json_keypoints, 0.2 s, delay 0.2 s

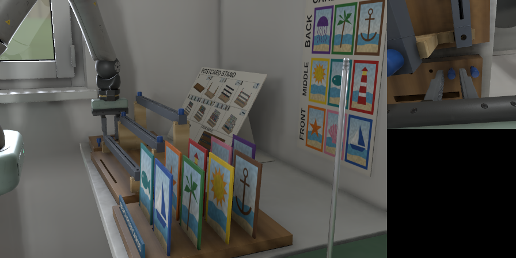R 397 237 58, 0 0 -100, -100 0 0, 26. Base. Camera 226 -974 348, 35 91 -22, 93 -35 0
{"arm": {"points": [397.3, 236.6, 178.3, 419.8, 236.8, 58.2, 373.9, 236.9, 58.4]}, "base": [0.0, 0.0, 0.000]}

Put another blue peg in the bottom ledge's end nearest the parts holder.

{"arm": {"points": [396.4, 237.1, 173.9, 419.9, 237.0, 54.0, 373.9, 237.1, 53.8]}}
